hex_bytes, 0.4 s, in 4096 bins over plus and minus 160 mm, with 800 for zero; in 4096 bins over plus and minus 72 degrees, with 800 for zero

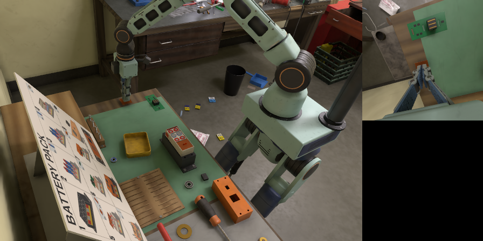R -146 761 963, -1 100 -1, 49 0 -87, 1. Base. Camera 795, 7 67 74, 99 -11 0

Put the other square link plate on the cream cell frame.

8A6BA26BA81B7FF7F2FFF800800800
